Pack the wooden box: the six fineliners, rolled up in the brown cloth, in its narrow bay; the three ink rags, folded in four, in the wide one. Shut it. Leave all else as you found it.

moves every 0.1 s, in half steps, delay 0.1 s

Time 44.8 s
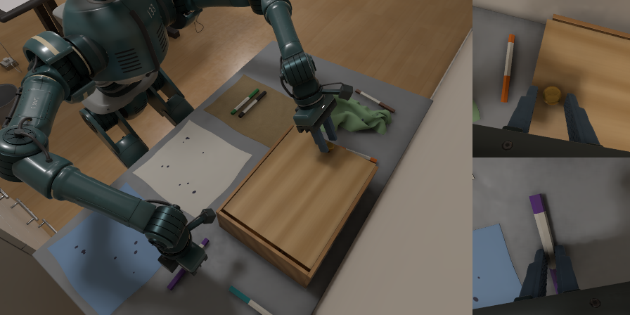C554 R459683310500600500582500443012e391608337 L545657375540587470439500421031e508604465

L528486558508504508500
L536498563509506509500
L540516557506508513500
L540534546503508516500
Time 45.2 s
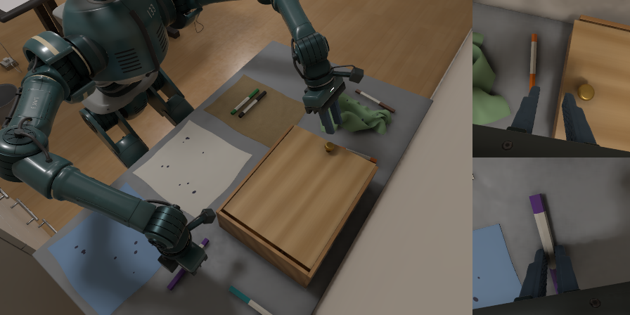C554 R459683310500600500582500443012e391608337 L552655388534590472436500423030e512603474

L535548530499508518500
L530554518497508519500
L517556503
L505552491
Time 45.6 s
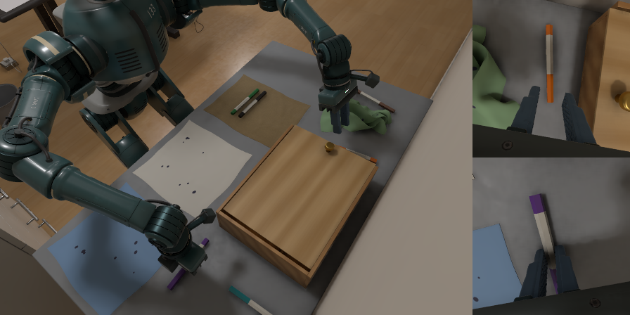C554 R459683310500600500582500443012e391608337 L559665394520593470432491427030e515610478

R500500500 L500540489500500500500
L501530493
L500516496
hold
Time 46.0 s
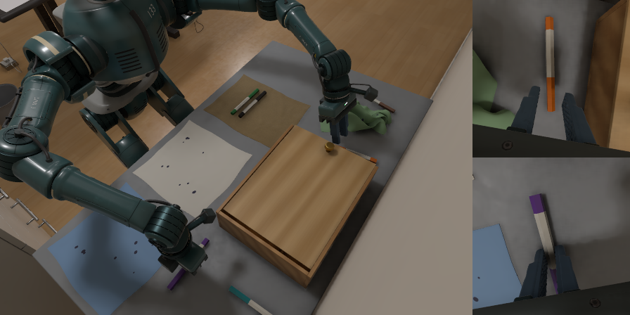C554 R459683310500600500582500443012e391608337 L559674392519594470432491427030e515615475

hold
hold
L499508498
L497518499
L497528497
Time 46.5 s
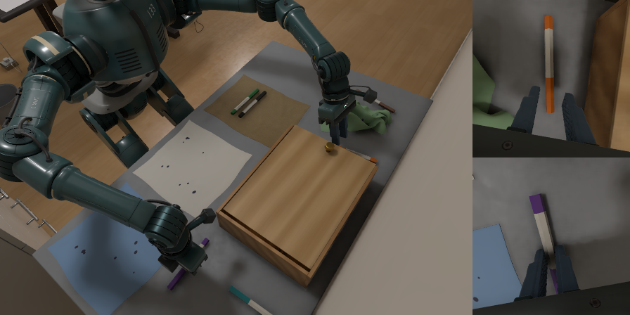C554 R459683310500600500582500443012e391608337 L559675391520593470432491427030e514616474

L499530498
L498526496500502500500
L499518498
hold
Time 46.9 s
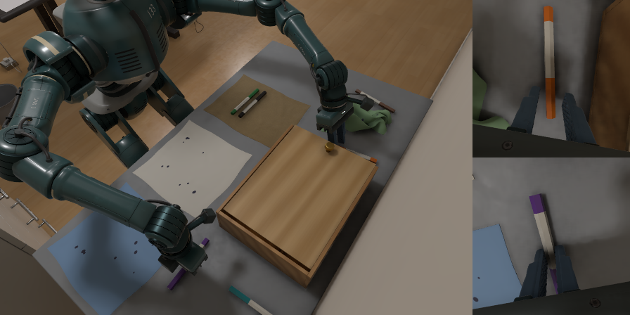C554 R459683310500600500582500443012e391608337 L558680391519593470432491428030e514619474

L500504500
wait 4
L500502500
L500504500
L500504500
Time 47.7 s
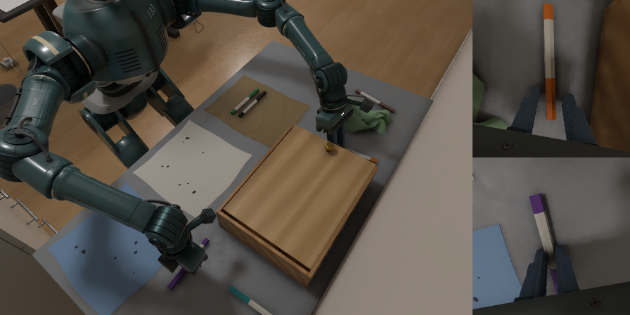C554 R459683310500600500582500443012e391608337 L558681391519593470431491428030e514620473

L500504500
L500504500
L500500500
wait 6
L500498500
hold
hold
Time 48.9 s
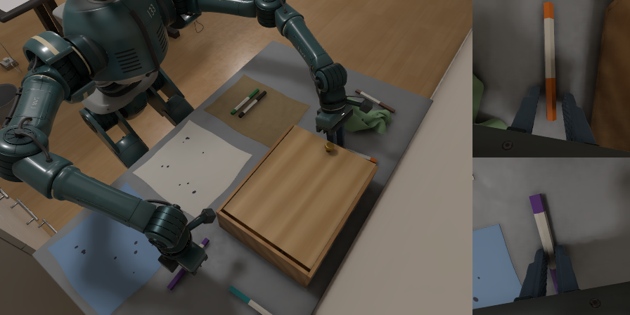C554 R459683310500600500582500443012e391608337 L558682391519593470431491428030e514620473

hold
L500500500502500499495
hold
L498500501500500500495
L500500500500500500495
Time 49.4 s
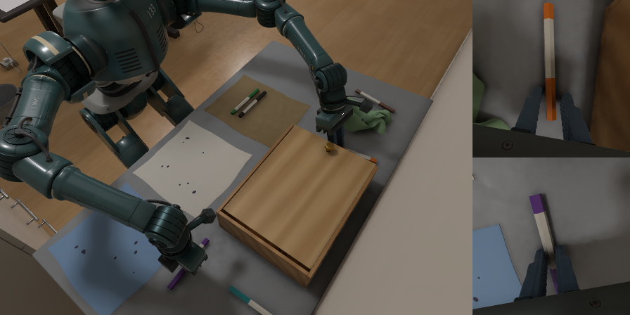C554 R459683310500600500582500443012e391608337 L558682391520594471431492428025e514620473

L500500500500500500495
L500500500500500500495
L500500500500500500495
L500500500500500500495
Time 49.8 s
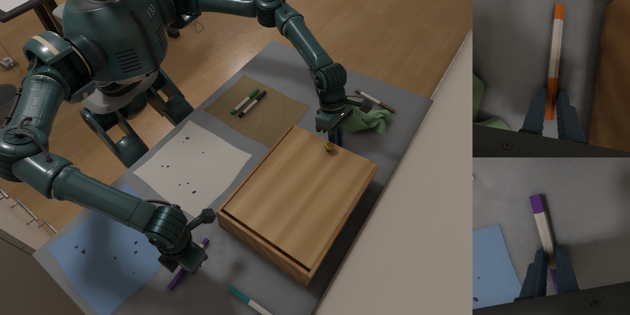C554 R459683310500600500582500443012e391608337 L558681391520594471431492428015e514620473

L500500500500500500496
hold
L500500500500500500496
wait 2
L501478506
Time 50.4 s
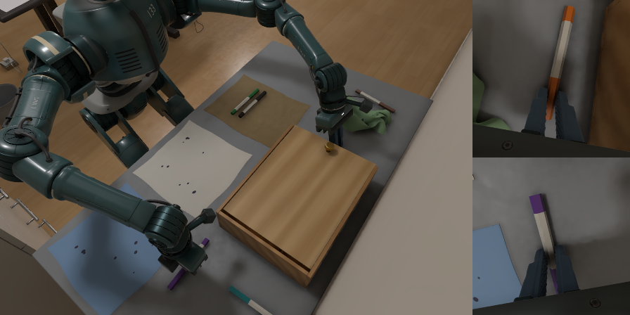C554 R459683310500600500582500443012e391608337 L558681391520594471431492428012e514620473

L500456515
L497438532500506500500
L486432548500514500500
L475436568499522503500
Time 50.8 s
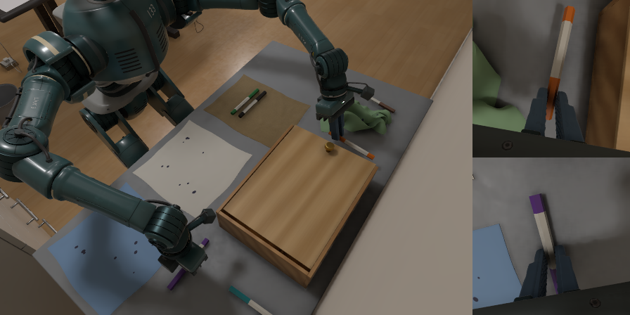C554 R459683310500600500582500443012e391608337 L558672396519593470429492430012e516615478

L463448580499530503500
L459456586501534502500
L457456587501534502500
L458458582501536502500
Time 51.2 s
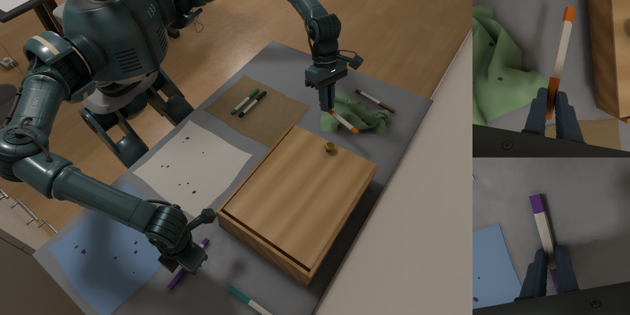C554 R459683310500600500582500443012e391608337 L550660413512593466416492447012e519609500

L460466572501536502500
L460482553501536502500
L462496537501536502500
L462506528501536502500
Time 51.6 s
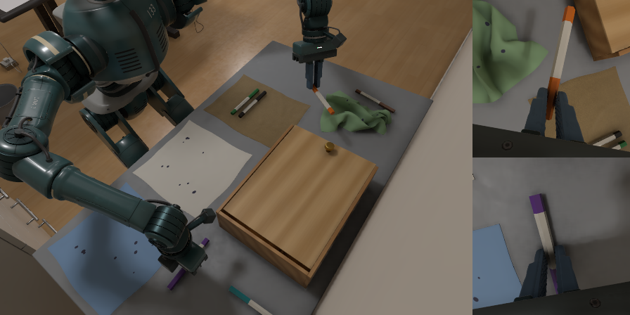C554 R459683310500600500582500443012e391608337 L541654427503593464405492471012e518608517

L465508524500538500500
L462508523500538500500e494502522
L462508523500536500500
L464506522500536500500
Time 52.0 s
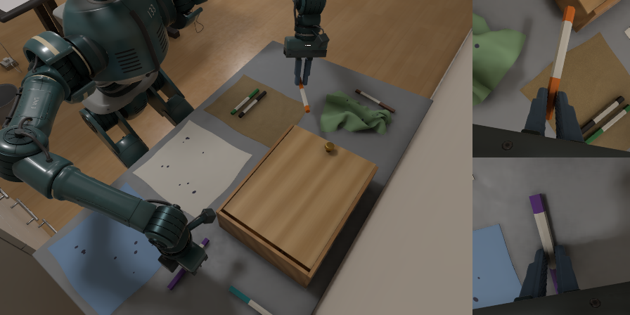C554 R459683310500600500582500443012e391608337 L533656432493593465400492498012e517610523

L464506522501538502500
L463508525501538502500
L463508525500536500500
L461508526500536500500
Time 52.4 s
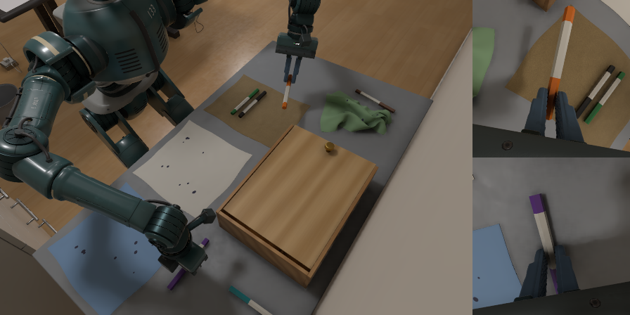C554 R459683310500600500582500443012e391608337 L525657437484593468404492526012e516612527

L459512527500536500500
L449524529501536502500
L438536532501536502500
L437542530500532500500
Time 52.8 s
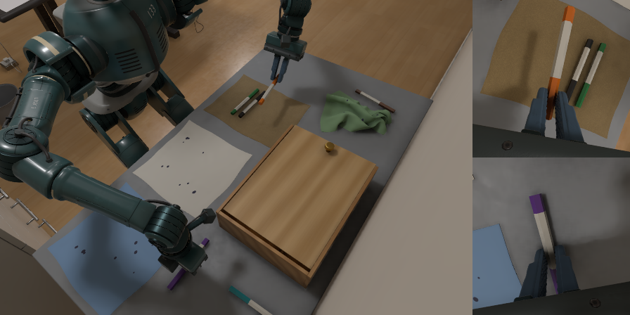C554 R459683310500600500582500443012e391608337 L515661443476593474414492551012e514614531

L442538528500526500500e492508521
L454530520501520502500
L469522514500516500500
L484512507
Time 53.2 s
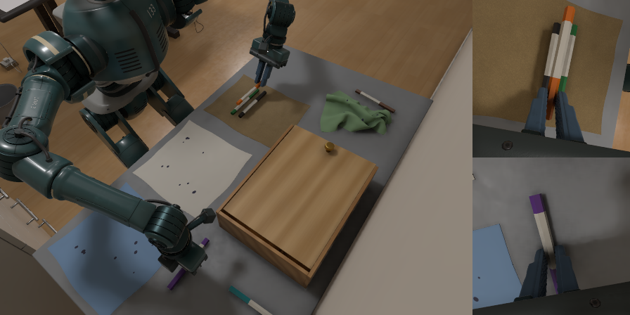C554 R459683310500600500582500443012e391608337 L504669449472593479425492566012e513616535

L495504502
hold
hold
L500508500502498499500
L499520503505496498500
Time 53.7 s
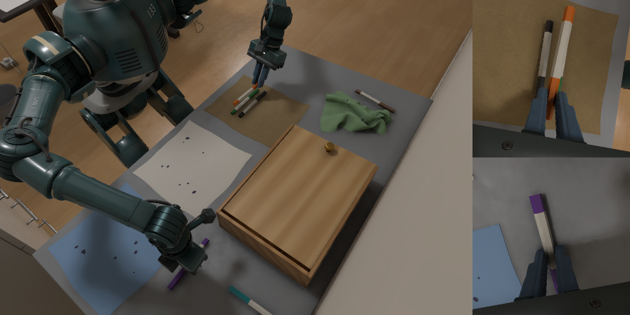C554 R459683310500600500582500443012e391608337 L503670449471594479426492567012e513617535

L497528503507494495500
L496530502508494492500
L496526502506494493500
L496520502505496496500
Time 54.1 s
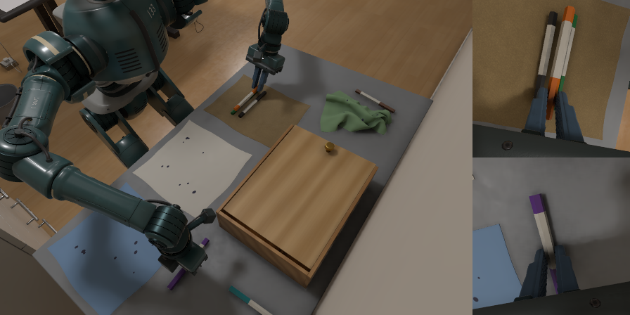C554 R459683310500600500582500443012e391608337 L502675450475595483424492564012e513618534

hold
L500502500
hold
hold
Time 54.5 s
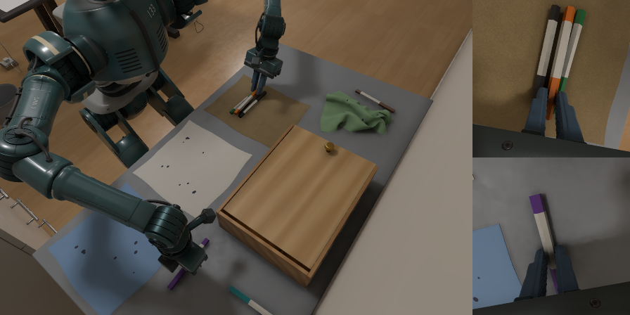C554 R459683310500600500582500443012e391608337 L502678450477596484422492563012e514618533

L500500500500500500510
L500500500500500500507
hold
hold
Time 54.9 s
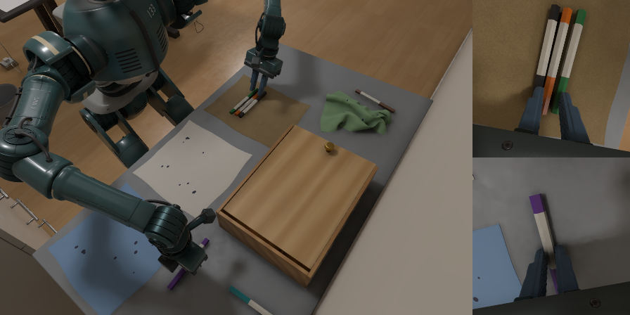C554 R459683310500600500582500443012e391608337 L502678450477596484422492563019e514618533

hold
hold
hold
hold
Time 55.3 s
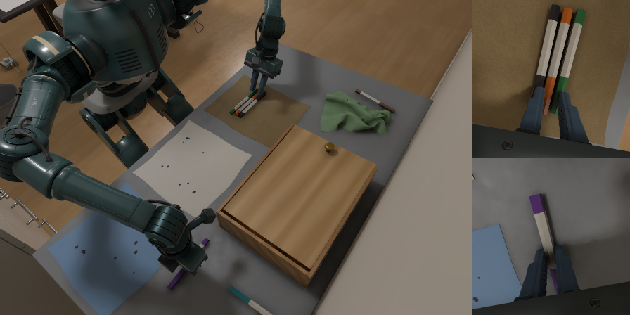C554 R459683310500600500582500443012e391608337 L502678450477596484422492563019e514618533

hold
R497478503 L503482503500500500509
R493458510 L510464507500498500500
R487444530500502500500 L523454507499492498500
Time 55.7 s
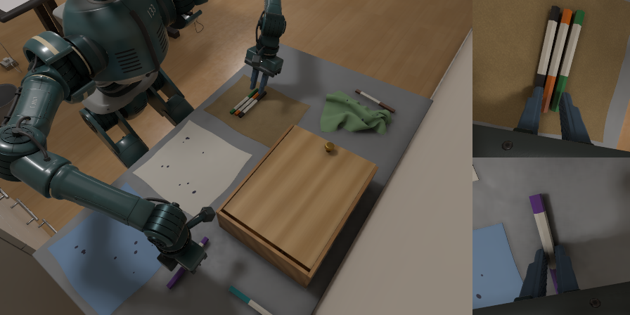C554 R458680310500600500582500443012e390607337 L502675450477596484422492563027e514618534

R484446553500504500500 L542458506499484498500
R484456577500504500500 L558468503498476496500
R486470592503506501500 L568482501497470497500
R489476599503506501500 L573488496496468495500e497492503
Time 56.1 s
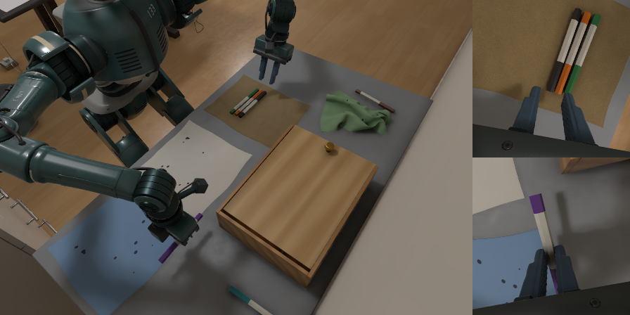C554 R455670323500600499581499441012e383601337 L512668451482596480414494551028e512616536

R496480600501506502500e491472509 L573490496498468495500e501490502
R512486597e513474510 L574488498498468495500
R528494597e533478511 L574488498496468495500
R537498598502500499500e548482514 L574488498496468495500
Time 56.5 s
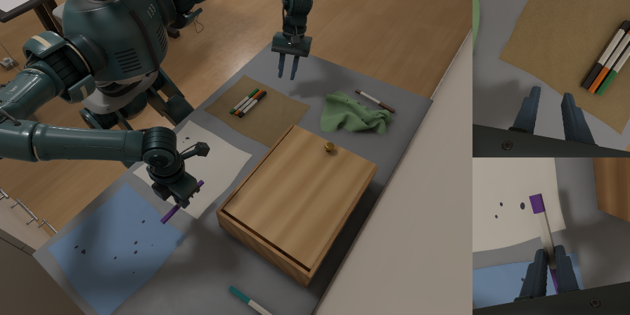C554 R456666344500600499578500438012e381595339 L528665451490596474404498529028e512615537

R538498597e554482518 L574488500496468495500
R538496597e558480522 L574488500498468495500
R539498594 L572490499498470495500
R539498594 L568494496496470495500
